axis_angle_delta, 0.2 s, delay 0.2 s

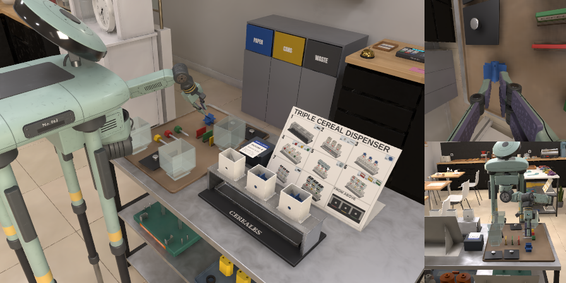R 783 143 107, 50 -1 -87, -87 1 -50, 13. Base. Camera -250 -960 892, 59 59 -54, 71 -71 0

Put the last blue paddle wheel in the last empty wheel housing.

position: 2.3 -0.1 -3.9
base: 0.0 0.0 0.0
